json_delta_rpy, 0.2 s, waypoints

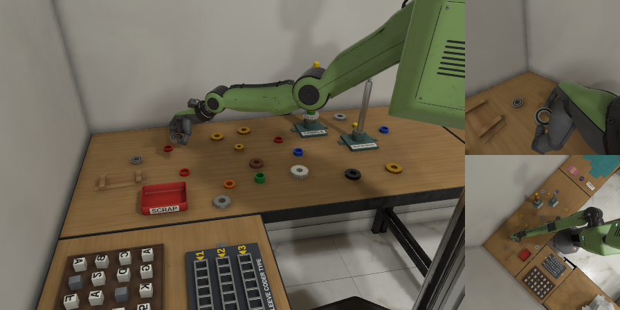R 745 -95 86, 26 44 -86, 86 -50 0, 22, tips 17 21 107, 17 71 108, 6 45 62, -11 43 56. Base. Camera 94 696 704, 40 -72 -56, -88 -47 -2

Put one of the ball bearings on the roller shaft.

{"arm": {"position": {"x": 0.1, "y": -0.1, "z": 20.9}, "grip": 0.07, "thumb": {"thumb_x": 1.0, "thumb_y": 11.0, "thumb_z": -4.0}, "index": {"index_x": 2.0, "index_y": -12.0, "index_z": -5.0}, "middle": {"middle_x": 0.0, "middle_y": 0.0, "middle_z": -0.1}, "ring": {"ring_x": 0.0, "ring_y": 0.0, "ring_z": -0.1}}}
